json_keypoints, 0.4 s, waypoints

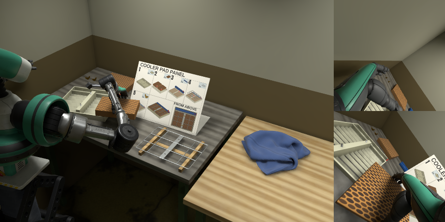R 534 -240 938, 0 -12 -99, 98 20 -2, 96, tips 15 -26 116, 21 119 117, 4 118 119, -13 117 116, -28 109 99. L 519 224 1108, 71 -69 -12, -68 -72 13, 96, tips 15 12 123, 21 -106 124, 4 -106 125, -13 -107 122, -28 -104 102. Base. Camera -832 -964 1923, 79 26 -56, 31 -95 -1
{"right": {"points": [533.8, -225.8, 1057.6, 477.5, -251.3, 939.5, 591.2, -228.4, 937.3], "thumb": [15.5, -26.1, 116.1], "index": [20.9, 118.6, 116.7], "middle": [4.3, 117.8, 118.5], "ring": [-12.6, 116.8, 116.3], "little": [-28.1, 109.0, 99.1]}, "left": {"points": [433.6, 307.1, 1122.7, 479.5, 182.2, 1115.9, 558.5, 265.8, 1101.0], "thumb": [15.1, 12.0, 123.1], "index": [21.1, -105.6, 124.2], "middle": [4.0, -106.2, 125.3], "ring": [-12.6, -106.9, 121.5], "little": [-28.1, -104.4, 102.2]}, "base": [0.0, 0.0, 0.000]}

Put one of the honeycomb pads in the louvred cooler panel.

{"right": {"points": [543.5, -187.6, 1062.0, 500.3, -227.2, 942.3, 599.3, -166.7, 942.8], "thumb": [11.6, -7.1, 122.1], "index": [21.1, 104.1, 122.4], "middle": [4.3, 108.0, 120.6], "ring": [-11.6, 103.4, 121.2], "little": [-28.1, 109.1, 99.3]}, "left": {"points": [433.5, 307.1, 1122.6, 479.4, 182.1, 1115.8, 558.4, 265.8, 1100.9]}}
